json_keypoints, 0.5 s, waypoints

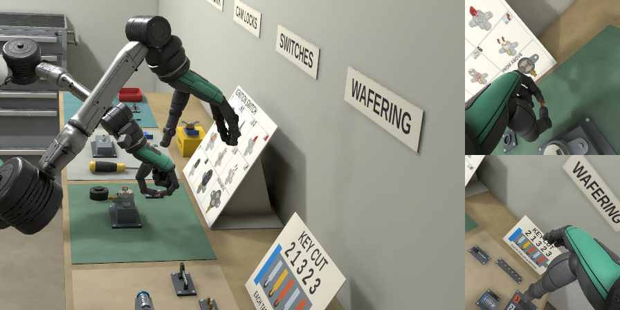R 456 -434 360, 0 0 -100, 100 0 0, 96, tips 15 -12 123, 21 106 124, 4 106 125, -13 107 122, -28 104 102. L 571 32 59, 0 0 -100, -95 31 0, 2, tips 18 -34 106, 18 -59 108, 6 -43 66, -10 -41 59, -21 -40 53. Base. Camera -86 -1634 762, 43 85 -31, 90 -44 7
{"right": {"points": [456.4, -434.1, 480.0, 398.4, -434.0, 360.1, 514.4, -434.0, 360.0], "thumb": [15.0, -12.0, 123.1], "index": [21.1, 105.6, 124.2], "middle": [4.0, 106.3, 125.3], "ring": [-12.5, 106.7, 121.6], "little": [-28.1, 104.4, 102.2]}, "left": {"points": [570.1, 32.2, 179.4, 560.0, 35.6, 59.3, 581.1, 28.7, 59.4], "thumb": [18.0, -33.7, 105.8], "index": [18.5, -58.5, 107.9], "middle": [6.4, -43.4, 66.1], "ring": [-9.6, -40.5, 59.0], "little": [-21.2, -40.2, 53.2]}, "base": [0.0, 0.0, 0.000]}

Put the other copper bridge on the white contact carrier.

{"right": {"points": [456.4, -433.9, 480.2, 398.4, -433.8, 360.2, 514.4, -433.8, 360.2]}, "left": {"points": [505.7, 49.6, 209.5, 500.1, 51.9, 89.2, 519.7, 47.7, 89.9], "thumb": [18.2, -36.0, 104.6], "index": [18.4, -54.7, 106.3], "middle": [6.4, -43.8, 65.5], "ring": [-9.7, -41.0, 58.1], "little": [-20.7, -39.7, 53.5]}, "base": [0.1, -0.1, 0.000]}
